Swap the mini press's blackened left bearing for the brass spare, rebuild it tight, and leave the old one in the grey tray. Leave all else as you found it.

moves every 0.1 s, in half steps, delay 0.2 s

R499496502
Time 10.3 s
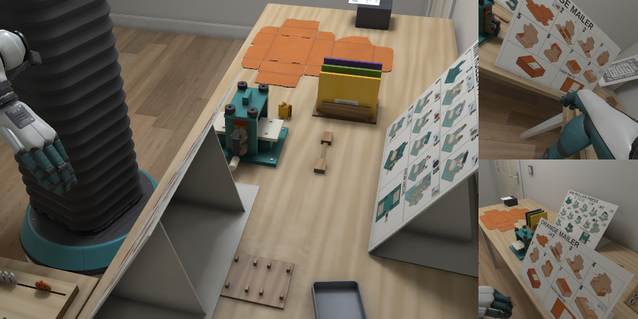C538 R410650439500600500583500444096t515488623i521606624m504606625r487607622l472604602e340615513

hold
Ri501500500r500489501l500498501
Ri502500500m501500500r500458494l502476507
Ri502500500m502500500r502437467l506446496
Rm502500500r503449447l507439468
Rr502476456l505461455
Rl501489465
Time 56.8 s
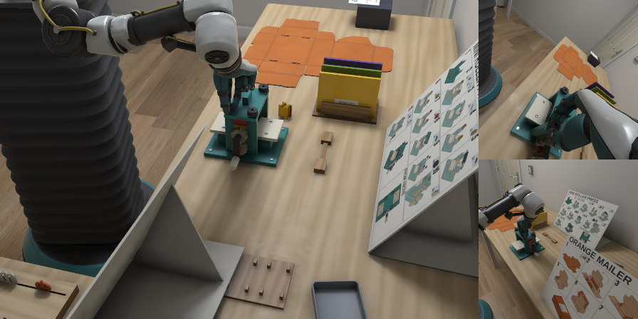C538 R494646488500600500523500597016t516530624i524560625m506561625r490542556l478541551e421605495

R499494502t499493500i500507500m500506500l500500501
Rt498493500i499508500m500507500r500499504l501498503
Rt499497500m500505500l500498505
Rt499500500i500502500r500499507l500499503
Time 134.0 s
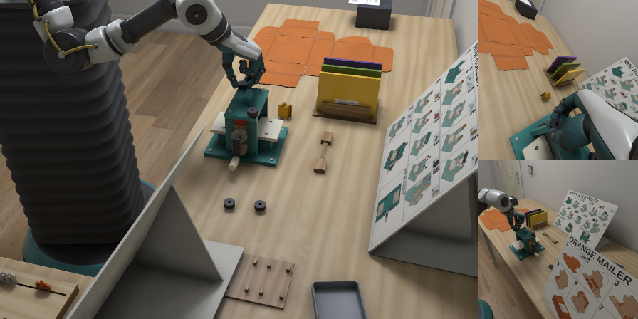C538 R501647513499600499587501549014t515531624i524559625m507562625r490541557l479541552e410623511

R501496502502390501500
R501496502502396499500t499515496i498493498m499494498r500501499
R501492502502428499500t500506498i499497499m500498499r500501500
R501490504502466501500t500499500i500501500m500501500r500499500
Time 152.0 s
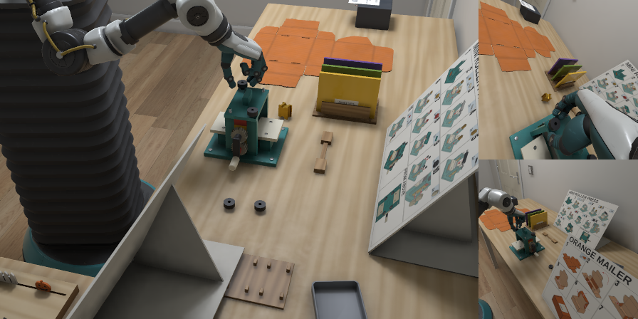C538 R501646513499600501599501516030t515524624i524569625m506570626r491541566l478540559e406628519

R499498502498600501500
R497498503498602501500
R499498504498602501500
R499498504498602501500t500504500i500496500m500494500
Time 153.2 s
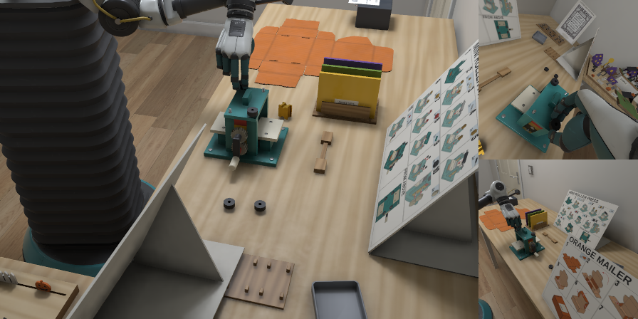C538 R502646513500600500483500402021t515528624i524561625m506566626r491541566l478540559e429618549

R497496503500390500500t501514497i498496498m500493498r500500497l501500498
R497496503500388500500t501520494i498492496m499491496
R499496502500386500500i498489496l501500497
R502498501501388498500t499516495i498487496m500497498r499500497
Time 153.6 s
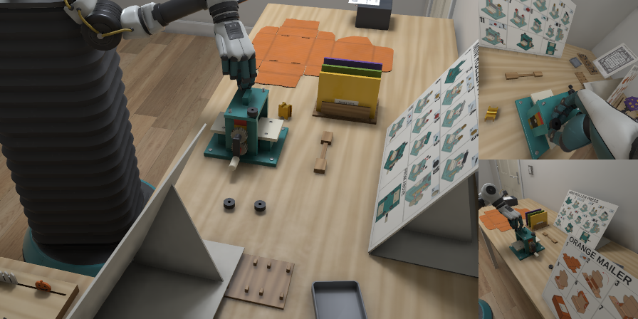C538 R501646513499600501546501411016t517531624i524563626m506561624r491541564l479540558e418625548

R500496500501390498500t500515495i498488496m500496498l500500498
R499496502501390498500r500500497l500500498
R499496502502392501500t500516495r500501497l500501498
R499496502502392501500
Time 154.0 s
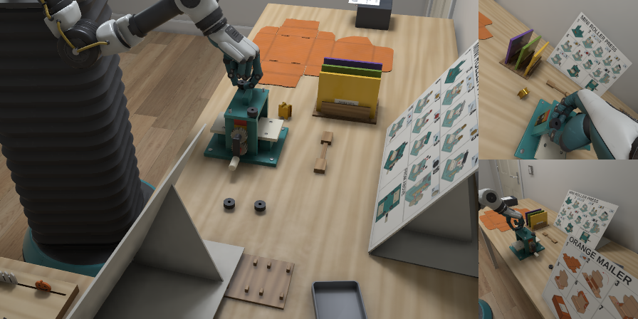C538 R501646513499600500599501483015t515531624i524562625m506561624r490540561l479540555e406630529

R499496502502390499500r500501497l500501498
R499496502502390499500
R499496502502388501500
R499496502502388501500t503516495r500501499l500501498
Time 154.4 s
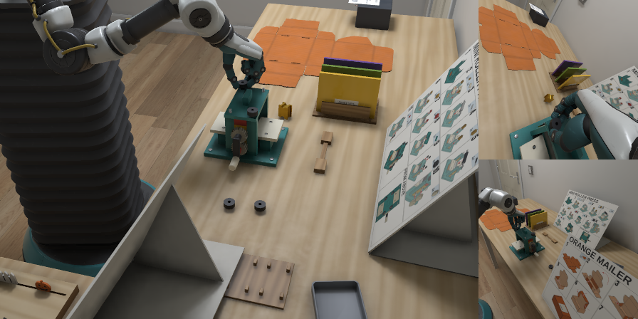C538 R501646513499600499580501560015t514531624i524561625m506562624r490542557l478541553e410623510

R499496502502388501500
R499494504502400501500
R499494504502436501500
hold
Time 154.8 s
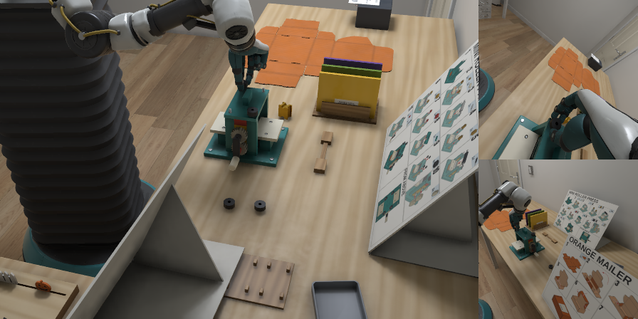C538 R502646513500600499514501599015t514531624i524562625m506562624r490542556l478542551e428611512

R497494503
hold
Rt501510497i499492498m501498500r499501499
hold
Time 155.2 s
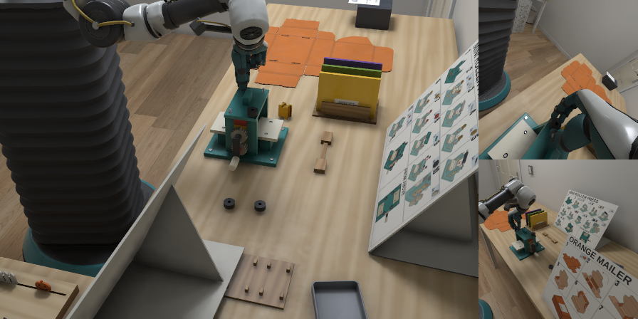C538 R501646513500600499503501600015t514531624i524562625m506562624r490542556l478542551e430609513

R499496504
R499496504t502511497
hold
hold
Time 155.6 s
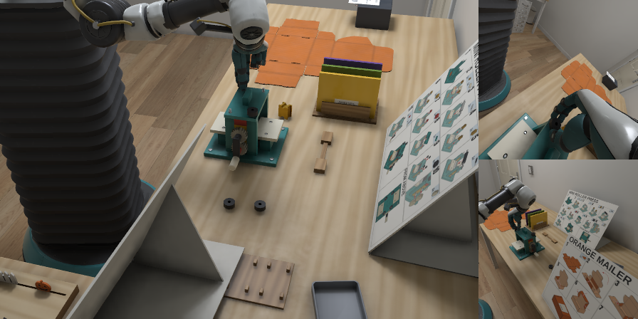C538 R502646513499600499503501600016t514530624i525561626m507562625r490543556l478542551e431608513

R499484504
R499470504t502510497i498493497m499498499
R503454511500502500500
R506452523500506500500t502509498i498494498
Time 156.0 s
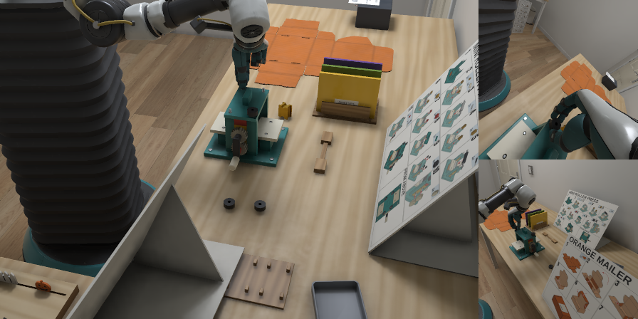C538 R502644513499600500503500600016t514530624i525561626m507562625r490543556l478542551e431608513

R517478549500516500500m500499499
R529514573500526500500
R534546585500528500500i499493498
R532566582500526500500m500498500
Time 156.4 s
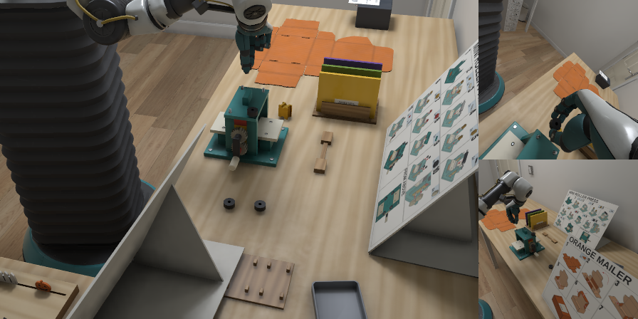C538 R505639520499600500512500599017t514531624i524562625m506562624r490543556l478542551e432608515

R531578580500528500500t502510497i499492497m500497499
R531578578499528498500t502512497i498491497m500496499
R529578579499526498500t502512496
R528578577499526498500
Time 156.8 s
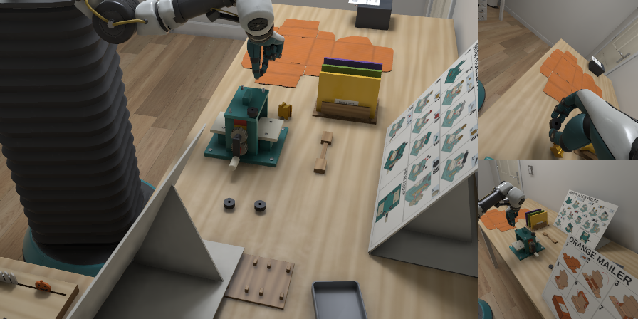C538 R514656540499600500535500594016t514531624i524562625m506562624r490543556l478542551e432614532

R525574564499522498500
R518564545499516498500i499491497
R508546523
R500528508
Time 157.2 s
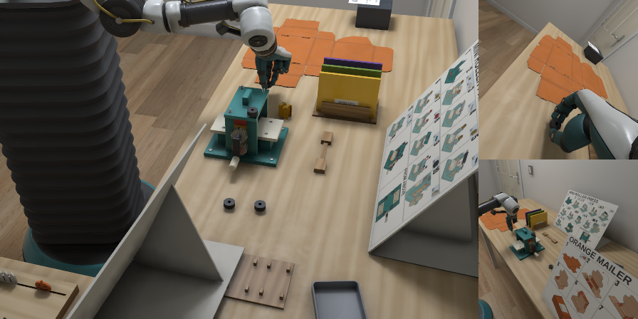C538 R519670553499600500548501588016t515531624i523562625m506562624r490543556l478542551e433614541

R498510499t502510498i499492498m500498500
Rt502508498i499493498m500499500
hold
hold
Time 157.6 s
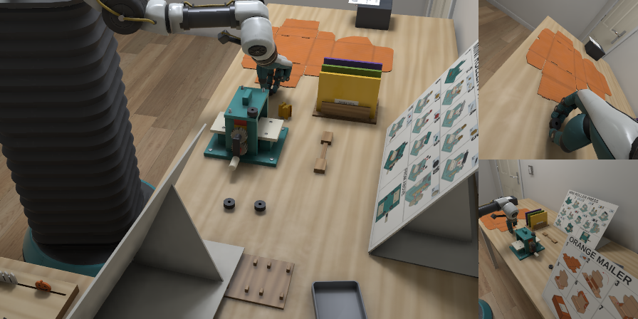C538 R520676554499600500550500587016t515531624i524562625m506562625r490543556l478542551e433613543

Rt501506498i499495498
Rt500502500i500498500m500499500
R499496502t500499500i500501500m500501500
Rt500497500i500503500m500504500
Rt500495500i500505500m500506500
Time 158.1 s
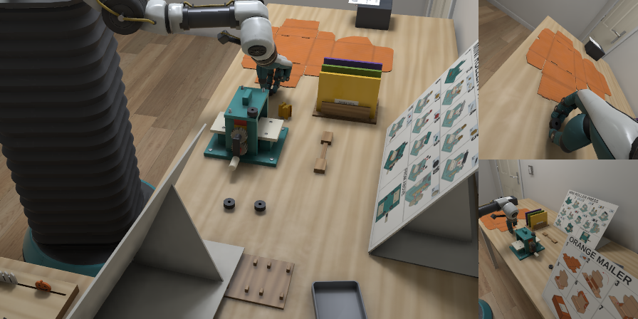C538 R520676554500600500550500587018t515530624i524563626m506562625r490543556l478542551e434613543

Rt500495500i500507500m500506500r500498504l500498504
Rt500497500i500505500r500499503l500499503
Ri499502500r500498507l501498506
Rr500500504l501500503
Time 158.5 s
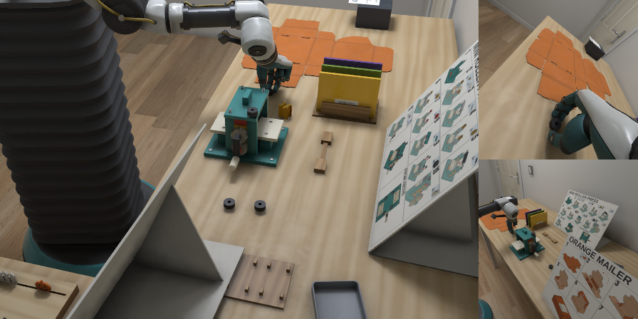C538 R520676554500600500550500587029t514525624i524569626m506569625r490542558l478541553e434613543

Rr500500504l500500503
R498494501r500500502l500500502
Rr500500502
R498492501
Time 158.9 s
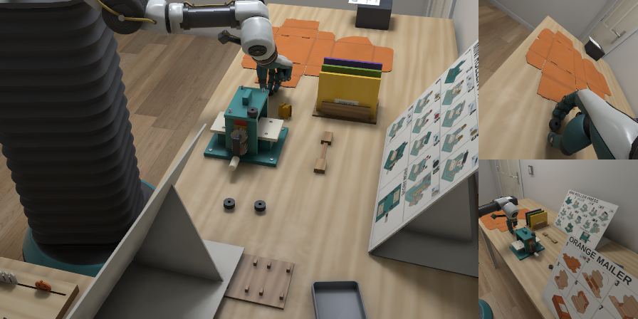C538 R520676554500600500550500587030t514524624i524570626m506570625r490541563l478540557e434613543

R498480501r500500501l501500501
R498466499500504500500r500499501
R495450488500518500500
R491438474500536500500r500499501l500499501
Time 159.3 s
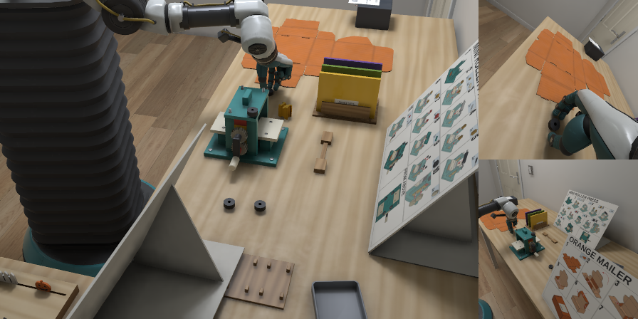C538 R520673554500600500550500587030t514524624i523570626m506570625r490541565l478540559e433614543

R489438459500552500500
R489448453500564500500
R490452449500568500500
R488450449499568502500
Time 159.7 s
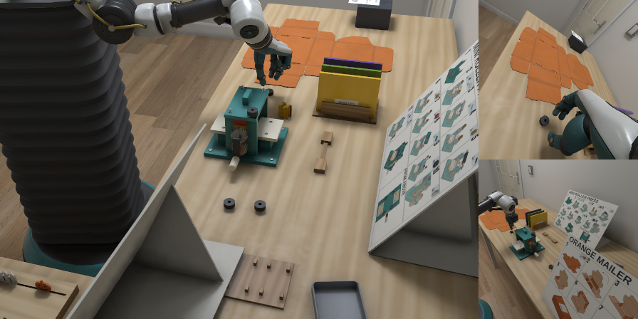C538 R518662547500600500574500568030t514524624i523570626m506570625r490540566l478539560e424622542

R490450449499568502500
R490452449500570500500
R488450449498570499500
R488450449498568501500
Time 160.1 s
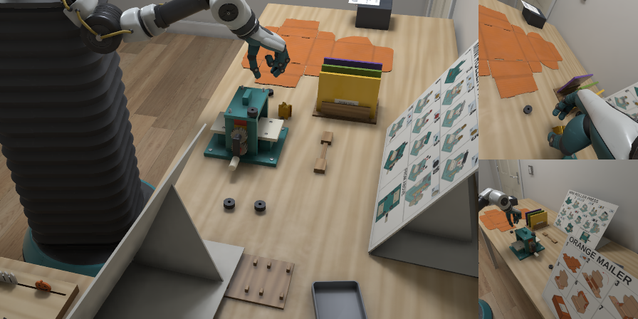C538 R516651536500600501597500522030t514524624i523570626m506570625r490540566l478539560e418625542

R490452449499568502500
R490454449499568502500
R488464447498570501500
R490476449498570501500
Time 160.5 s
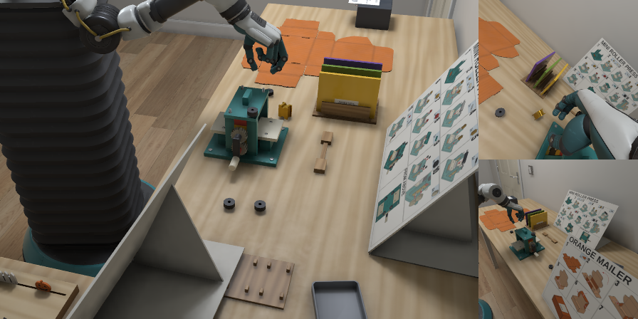C538 R514643525500600501597500477030t514524624i523570626m506570625r490540566l478539560e419625543

R490486449499568502500
R488492449499568502500
R488496447498568501500
R490496449498570499500
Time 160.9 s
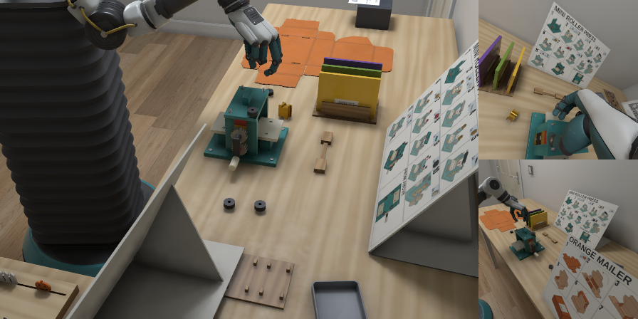C538 R512637512500600501569501427030t514524624i523570626m506570625r490540566l478539560e424622542

R488494449498570499500
R488494449499568502500
R488494449499568502500
R488494447500568500500
